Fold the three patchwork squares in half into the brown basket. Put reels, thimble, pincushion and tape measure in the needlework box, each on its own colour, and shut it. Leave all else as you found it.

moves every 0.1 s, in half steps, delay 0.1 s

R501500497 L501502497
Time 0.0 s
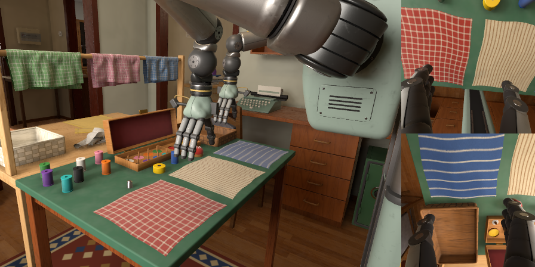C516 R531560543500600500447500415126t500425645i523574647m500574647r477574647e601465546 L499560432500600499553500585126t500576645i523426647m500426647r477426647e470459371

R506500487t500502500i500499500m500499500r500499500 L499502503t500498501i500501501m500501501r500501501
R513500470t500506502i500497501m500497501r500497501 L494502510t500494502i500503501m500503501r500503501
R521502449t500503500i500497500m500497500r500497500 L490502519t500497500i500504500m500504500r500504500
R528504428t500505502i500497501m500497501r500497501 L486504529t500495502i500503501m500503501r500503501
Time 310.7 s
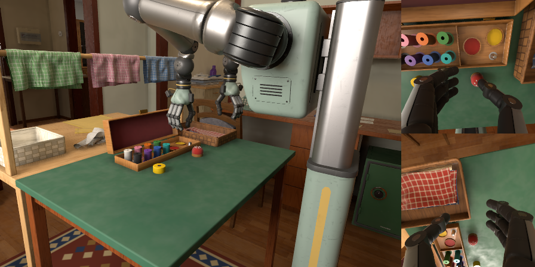C516 R531559555500600500576500435069t500456645i523543646m500543647r477543646e593467587 L481565513500600500567500574036t500528645i523474647m500474646r477474647e455465449

R477508465500512500500 L478490439500464500500i500499500m500499500r500499500e482474448
R476508463500512500500 L478490439498464501500i500499500m500499500r500499500e484472449
R475508461500512500500 L477490440498464501500t500501500i500499500m500499500r500498500e481484447
R475510461500514500500 L477492440499464498500t500501500i500498500m500498500e478494441
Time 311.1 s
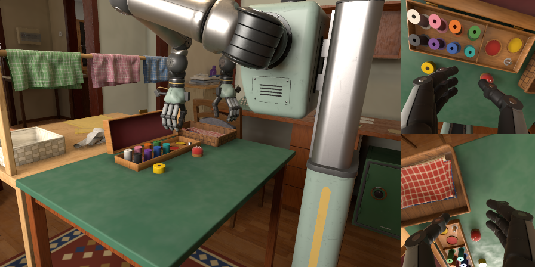C516 R526560548500600500570500429069t500456645i523543646m500543647r477543646e583464586 L476562500500600500544500590039t500529645i523473647m500473647r477473647e450462437

R473510460500514500500 L476494438499464498500t500501500e480494438
R473510460500514500500 L476494438500466500500t500501500r500499500
R473510460500514500500 L476494438500466500500t500502500i500499500m500499500r500499500
R474512459500514500500e442490483 L475494436500464500500i500499500m500499500r500499500e490490434
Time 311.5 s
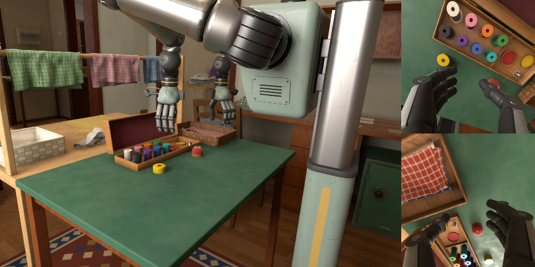C516 R520562540500600500562500422069t500456645i523543646m500543647r477543646e570462584 L471560487500600500519500598041t500530645i523471647m500471647r477471647e445461423

R474512459501514502500 L474496434500464500500r500499500e494486434
R476512463501512502500 L474498434500466500500t500501500i500499500m500499500r500499500
R478514466500512500500 L474498434500468500500t500501500i500499500m500499500r500499500
R478514469500510500500i500499500r500499500 L474498434500468500500t500501500i500499500m500499500r500499500
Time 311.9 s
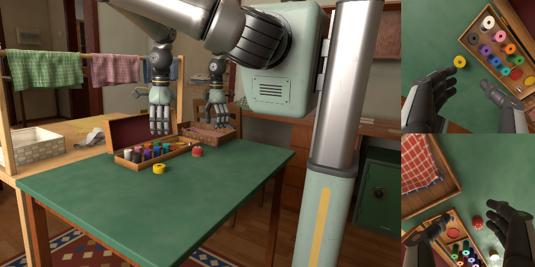C516 R514565532500600500554500416069t500456645i523543646m500543647r477543646e558461581 L465559473500600501492499600044t500532645i523470647m500470647r477470647e443460408

R478516469500510500500 L473498433498468501500t500501500i500499500m500499500r500499500
R479518471500510500500 L472500431498470501500t500501500i500499500m500499500r500499500e507494429
R481520472500510500500 L472500431500470500500t500501500i500499500m500499500r500499500e513492426
R481520472498510501500t500501500m500499500 L471498429500470500500t500502500i500499500m500499500r500499500
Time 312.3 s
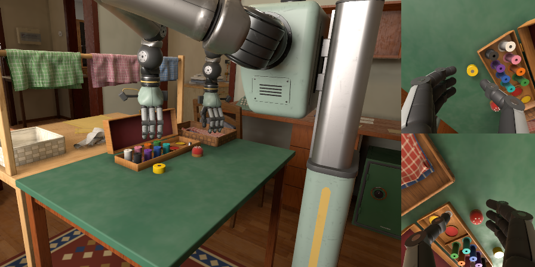C516 R509568525500600500547500412069t500456645i523542646m500543647r477542646e548463577 L458559459500600500469500595045t500532645i523469647m500469647r477469647e443461392

R480522473498510501500 L471498426500470500500i500499500m500499500r500499500
R480524473501510502500 L470500427500470500500i500499500m500499500r500499500
R480526473501510502500 L469500426500470500500i500499500r500499500
R480526473500510500500 L469500426497470499500i500499500m500499500r500499500
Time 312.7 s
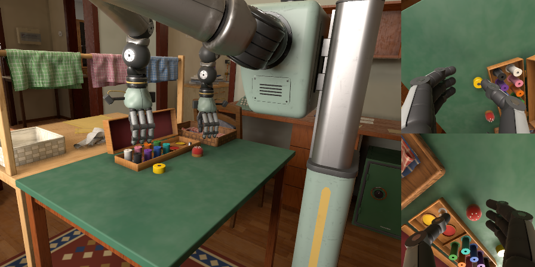C516 R504572519500600500540500408068t500456645i523542646m500542647r477542646e540466573 L452558443500600501448499585048t500534645i523468647m500468647r477468647e447464373

R481526474500508500500i500499500m500499500r500499500 L469500426498470501500e531518429
R483526478500508500500e469510479 L470500427500472500500e534518432
R487522482500508500500 L477500440500478500500
R492516486 L482500457498484501500
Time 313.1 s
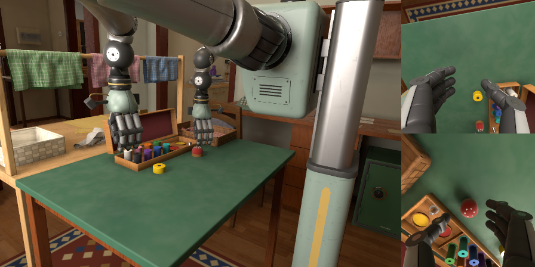C516 R500578514500600500533500406067t500456645i523542646m500542647r477542646e532470568 L444558427500600501431500572048t500534645i523468647m500468647r477468647e454469356

R499510494 L491500480
R500506500 L500500496
hold
L503500501500500500500
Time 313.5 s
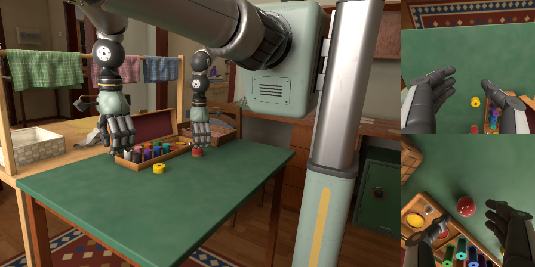C516 R498580512500600500532500405067t500456645i523541646m500541647r477541646e529472567 L442558421500600500426500567048t500534645i523468647m500468647r477468647e456471351

hold
hold
R504500502 L504502502
hold
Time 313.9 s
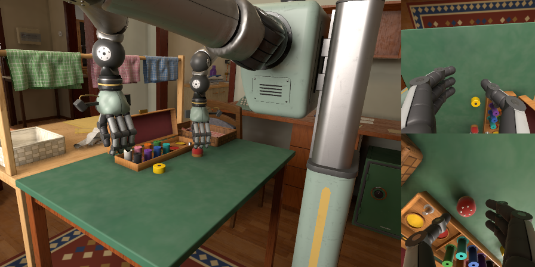C516 R498580512500600500532500405067t500456645i523541646m500541647r477541646e529472567 L442558421500600500426500567048t500534645i523468647m500468647r477468647e457471351

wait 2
L503500501
hold
R501506502t500502500i500499500m500499500r500499500
R502514503t500505500i500497500m500497500r500497500
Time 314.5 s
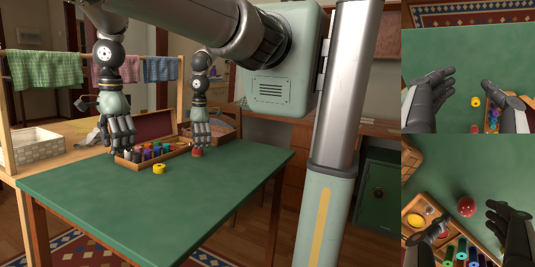C516 R498580512500600500532500405067t500456645i523541646m500541647r477541646e529472567 L442558421500600500426500567048t500534645i523468647m500468647r477468647e456471352

R501522506t500501500i500499500m500499500r500499500
R502528508t500506500i500497500m500497500r500497500
R503530505t500501500i500499500m500499500r500499500
R502526503
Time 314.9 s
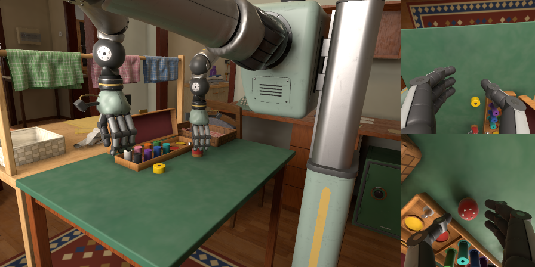C516 R498585513501600500532500405061t500460645i523539646m500539647r477539646e529476567 L442558421500600500426500567048t500534645i523468647m500468647r477468647e456471352

R503522501i500499500m500499500r500499500
R504522500
R503518501t500501500
R501512502i500499500m500499500r500499500
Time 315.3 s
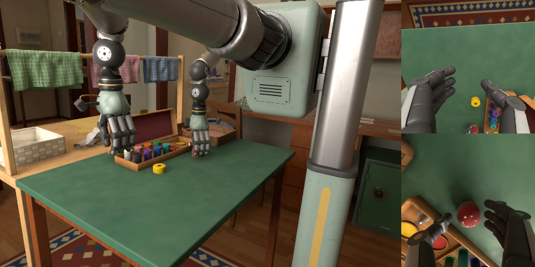C516 R498589513500600500532500405060t500460645i523539646m500539647r477539647e528478567 L442558421500600500426500567048t500534645i523468647m500468647r477468647e456471352

hold
R503504501
hold
hold
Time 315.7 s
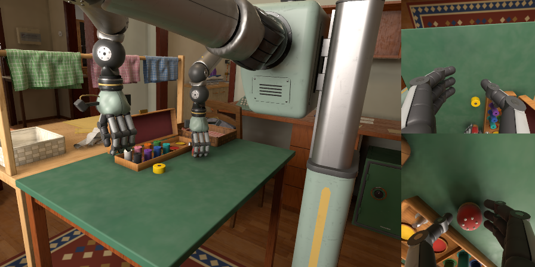C516 R498590514500600500532500405059t500461645i523538646m500538647r477538647e528479567 L442558421500600500426500567048t500534645i523468647m500468647r477468647e456471352

hold
Rt500503500i500497500m500496500r500497500
Ri500499500m500499500r500499500
Rt500506499i500497500m500497500r500497500
Rt500502500
Rt500503500
Rt500499500
Rt500503500i500497500m500497500r500497500
Rt500501500i500499500m500499500r500499500
Rt500505500i500498500m500497500r500498500
Rt500502500i500497500m500497500r500497500
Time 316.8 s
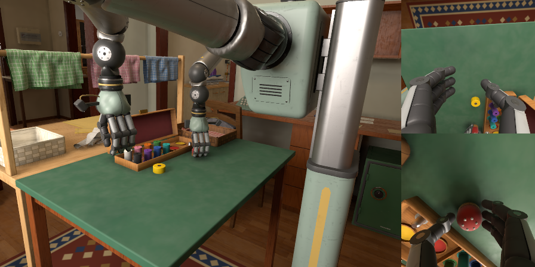C516 R498590514500600500532500405048t500467645i523534647m500533647r477534647e528479567 L442558421500600500426500567048t500534645i523468647m500468647r477468647e456471352

Rt500502500i500498500m500498500r500498500
Rt500505499i500496499m500496499r500496499
Rt500509498i500495499m500495499r500495499
Rm500495499
Rt500508499i500497500m500494499r500496500
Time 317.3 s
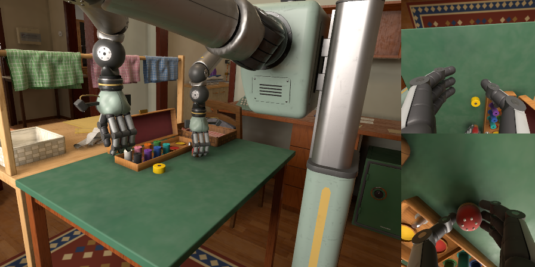C516 R498590514500600500532500405043t500471644i523529646m500532647r477529646e528479567 L442558421500600500426500567048t500534645i523468647m500468647r477468647e456471352

Ri500497500m500492499
Rm500491499r500498500
Rt500507499i500498500m500490499r500498500
Ri500498500
R502496499r500498500
R502488499m500492499r500499500
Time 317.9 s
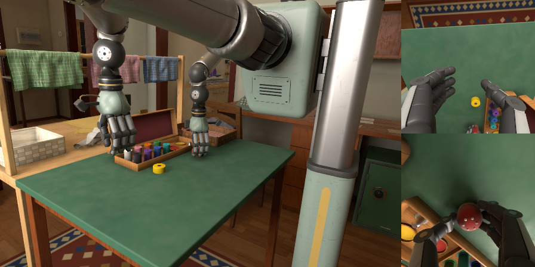C516 R498590514500600500532500405042t500472645i523525646m500532647r477525646e528479567 L442558421500600500426500567048t500534645i523468647m500468647r477468647e456471352

R503476501t500505499i500501500r500501500
R503466501t500503499i500502500m500493498
R501464502t500502500m500494499e510466501
R499468503500498500500t500501500i500502501r500502501e509464499
